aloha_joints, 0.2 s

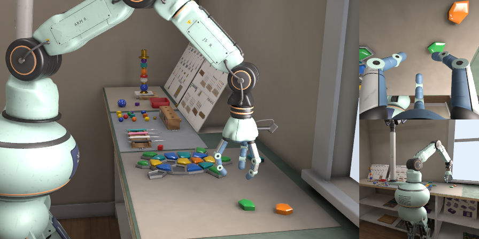R joints 27 48 82 4 46 93, 517 -265 888, -1 1 -100, -53 -85 0, 62, tips 0 -39 147, 33 19 147, -34 20 147. Torso joints 308. Base. Camera 102 -1449 1362, 20 94 -26, 98 -20 2
[0.465, 0.834, 1.426, 0.064, 0.807, 1.622, 0.43, 0.000, -0.039, 0.147, 0.033, 0.019, 0.147, -0.034, 0.020, 0.147, 0.308, 0.000, 0.000, 0.000]

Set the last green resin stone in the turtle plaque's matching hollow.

[0.463, 0.834, 1.426, 0.062, 0.807, 1.625, 0.44, 0.000, -0.039, 0.147, 0.033, 0.019, 0.147, -0.034, 0.020, 0.147, 0.308, 0.000, -0.027, 0.000]
